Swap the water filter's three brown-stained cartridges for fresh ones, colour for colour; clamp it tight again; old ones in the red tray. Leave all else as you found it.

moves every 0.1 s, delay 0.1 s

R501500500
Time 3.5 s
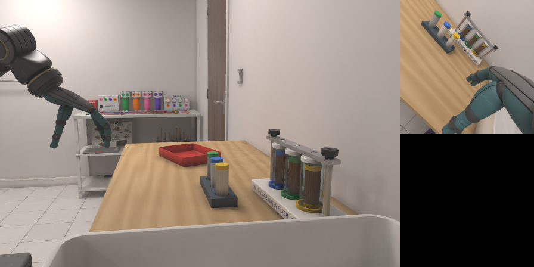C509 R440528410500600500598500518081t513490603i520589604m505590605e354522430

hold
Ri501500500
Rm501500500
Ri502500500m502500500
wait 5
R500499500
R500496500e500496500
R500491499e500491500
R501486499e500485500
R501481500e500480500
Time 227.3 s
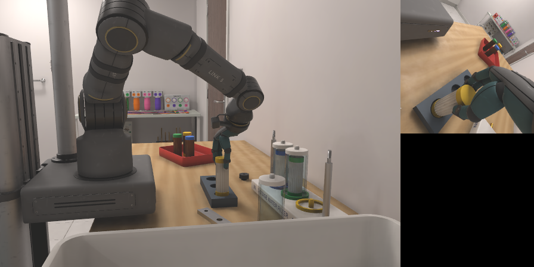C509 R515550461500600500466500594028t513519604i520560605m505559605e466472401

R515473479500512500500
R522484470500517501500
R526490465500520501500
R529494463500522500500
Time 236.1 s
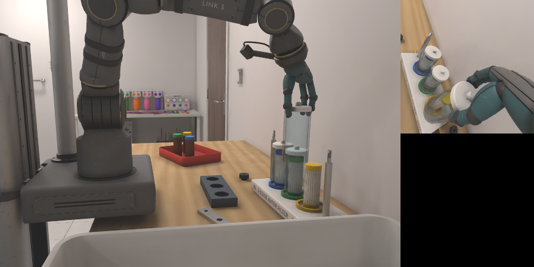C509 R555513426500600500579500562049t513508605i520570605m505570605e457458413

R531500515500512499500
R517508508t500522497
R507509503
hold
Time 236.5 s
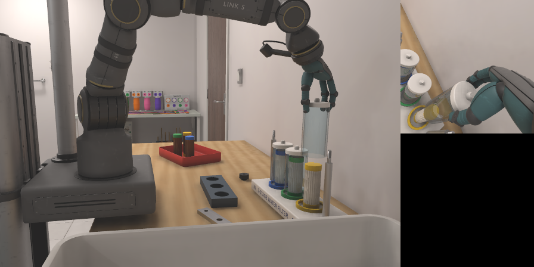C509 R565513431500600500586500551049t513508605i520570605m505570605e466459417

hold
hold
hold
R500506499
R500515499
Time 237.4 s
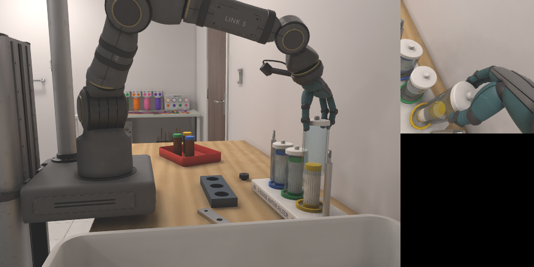C509 R565524431500600500586500551049t513508605i520570605m505570605e467461415

R500546500
R500536500
R500525500
R500517501
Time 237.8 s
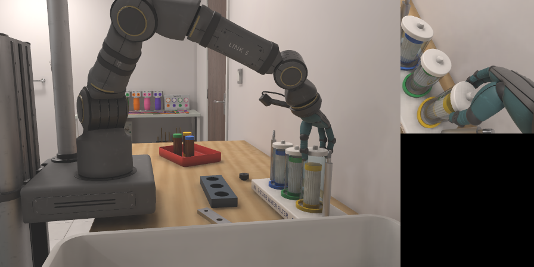C509 R565540430500600500586500551049t513508605i520570605m505570605e471465412

R500510501
R500504500
hold
hold
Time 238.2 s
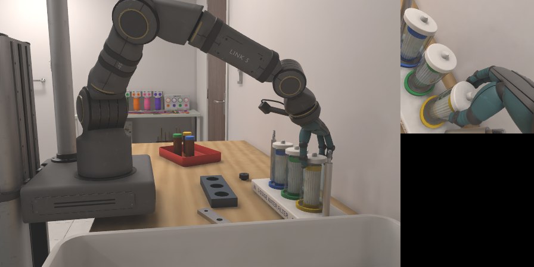C509 R565543431500600500586500551049t513508605i520570605m505570605e472467411

R501499499
R501498499
R505498499e502504497
R508499500
R508501500
R505502500
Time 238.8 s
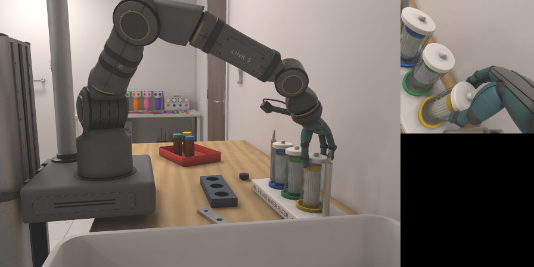C509 R566543430500600500586500551049t512508605i520570605m505570605e472468410

hold
Ri499493500m500489498
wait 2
Rt500512499i500496500m500494499
R502501500t500499500i500500499m500499500
Ri500501500m500501500
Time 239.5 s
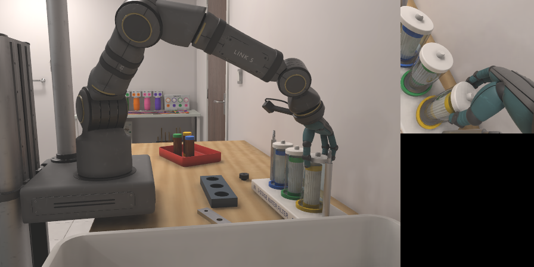C509 R567543430500600500586500551050t512506604i520569606m506569606e473468410

R502500500500499500500t500499500i500502500m500502500
R501494500t500499500i500503500m500503500
R500484500t500499500i500503500m500503500
R499469500t500495500i500507500m500507500
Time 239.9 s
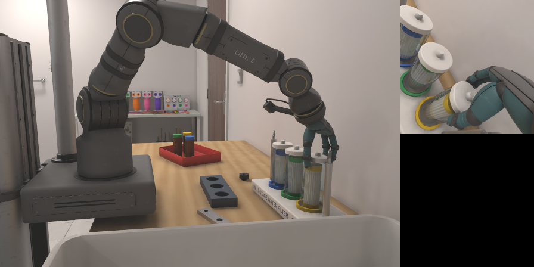C509 R567543430500600500586501551055t513503604i520571605m506571606e473468410

R497457499t500496500
R489458495t500498500
R478469490t500501500
R465492484
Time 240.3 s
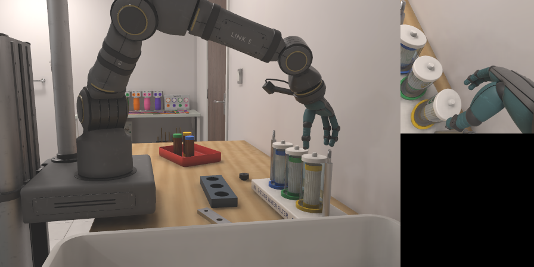C509 R566530430500600500586500551065t512499604i520577605m506577606e469464413

R455512480501501500500
R449527477
R446534476
R446536476
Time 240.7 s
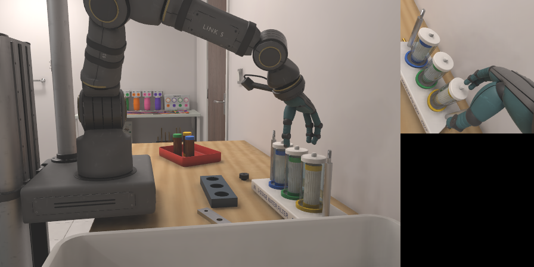C509 R552531424500600500586499551065t512500604i520578605m506577606e457459412

R446537476
R448539477500501501500
R451542478
R461547483
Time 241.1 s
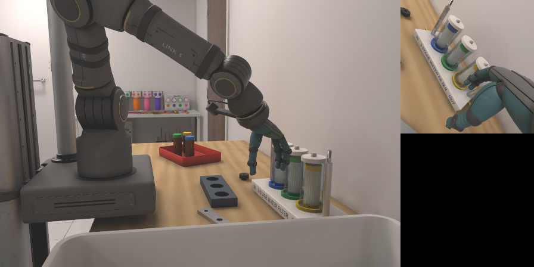C509 R533544415501600501587499550065t512501604i520578605m506577606e444460408

R473549489
R486542494
R495530498
R499516499
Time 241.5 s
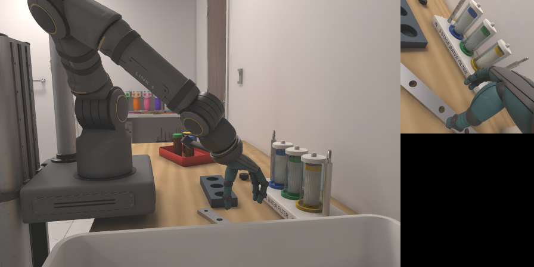C509 R522561411500600501587499550065t512501604i520578605m506577606e439466400

hold
hold
hold
R501505500t500504500i500497500m500498500
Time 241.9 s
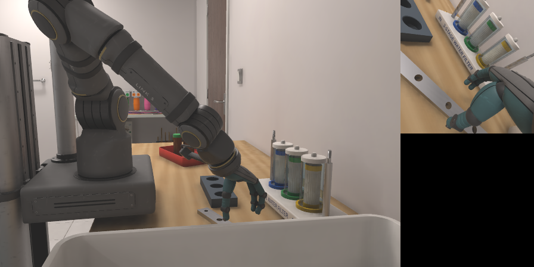C509 R521565410500600501587500550065t512501604i520578605m506577606e440468398

R501511501t500509500i500492500m500492500
R501522501t500505500i500497500m500495500
R501528501t500507500i499497500
R501527500t500502500i500498500m500498500
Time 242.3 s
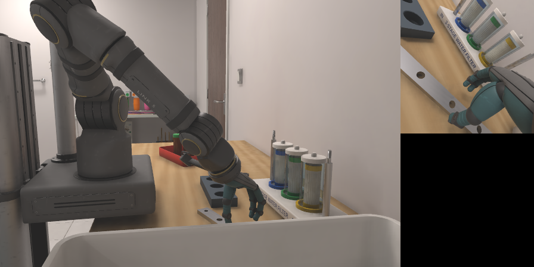C509 R521570411500600501587500550053t513507604i520573605m506572606e442470397

R500521500t500505500i500495500m500495500
R500512500t500504500i500495500m500495500
Rt500501500i500499500m500499500
Rt501509499i500496500m499496499
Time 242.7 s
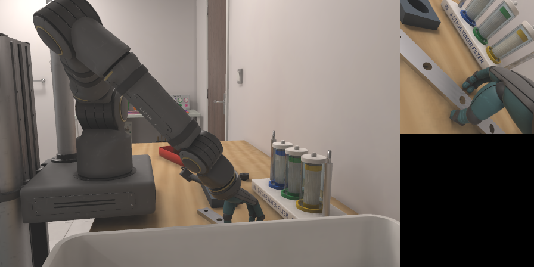C509 R521576411500600501587500550044t513512604i520568605m506568605e445474393

Rt501517497i499492499m499492498
Rt501521496i499489499m499489498
hold
Rt501513496i499492498m500492498
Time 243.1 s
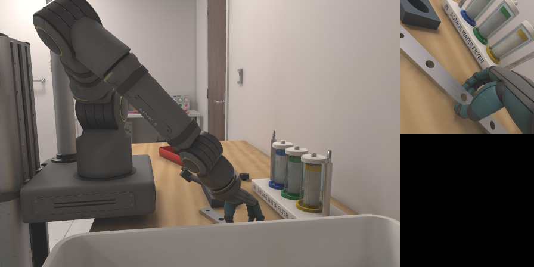C509 R521577411500600501587500550026t513524603i519562605m505562604e445475393

hold
Rt501516495i499489498m500488497
R501499500t501517495
R501494500
R501486500i500490498
R502472502
